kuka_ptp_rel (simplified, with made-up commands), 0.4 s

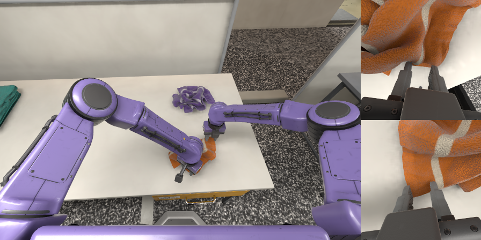R joints 89 29 56 84 -69 -65 -110, 517 -156 812, -1 0 -100, -5 100 0, 33. L joints 100 -5 45 98 -71 -51 71, 354 -37 812, 0 0 -100, -64 -77 0, 32. Torso joints 816. Base. Head 0 54. Camera 123 0 1522, 58 0 -81, 0 -100 0

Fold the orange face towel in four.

R: PTP_REL {A1 -0.02, A2 -0.10, A3 -0.19, A4 -0.07, A5 0.01, A6 0.22, A7 -0.07}
L: PTP_REL {A1 -0.18, A2 -0.19, A3 -0.08, A4 -0.35, A5 0.12, A6 0.07, A7 -0.19}
